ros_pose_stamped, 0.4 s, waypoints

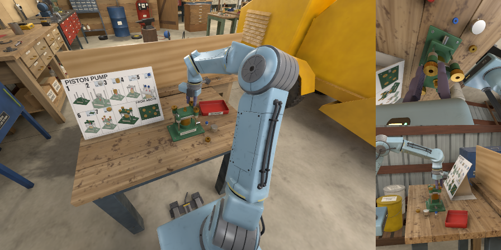R 560 -102 155, 0 0 -100, -82 -57 0, 26. Base. Camera 17 153 573, 67 -28 -69, -38 -92 0
pose: {position: {x: 0.5596, y: -0.1022, z: 0.1554}, orientation: {x: 0.887, y: -0.462, z: 0.003, w: 0.001}}
gripper: {position: 0.0263}
base: {forward: 0.0000, left: 0.0000, turn_left: 0.000}

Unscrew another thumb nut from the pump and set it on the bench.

pose: {position: {x: 0.5653, y: -0.1076, z: 0.1555}, orientation: {x: 0.979, y: -0.205, z: 0.004, w: 0.002}}
gripper: {position: 0.0178}
base: {forward: 0.0005, left: 0.0000, turn_left: 0.000}
